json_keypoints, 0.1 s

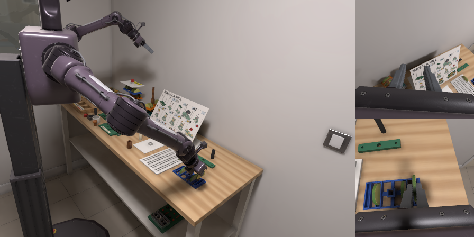R 608 -361 74, 59 16 -79, 26 -96 0, 6. L 619 365 526, 75 -23 -62, -30 -96 0, 37. Base. Camera 49 -1041 721, 47 79 -40, 88 -47 10
{"right": {"points": [536.9, -380.7, 168.1, 604.7, -348.2, 73.7, 611.7, -373.7, 73.6]}, "left": {"points": [528.6, 392.8, 600.1, 610.1, 337.5, 525.9, 627.0, 391.9, 525.8]}, "base": [0.0, 0.0, 0.000]}

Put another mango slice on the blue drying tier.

{"right": {"points": [535.2, -380.7, 160.3, 602.9, -347.7, 65.9, 610.3, -374.5, 65.9]}, "left": {"points": [528.7, 392.9, 599.9, 610.3, 337.5, 525.9, 627.2, 391.9, 525.7]}, "base": [0.1, -0.1, 0.000]}
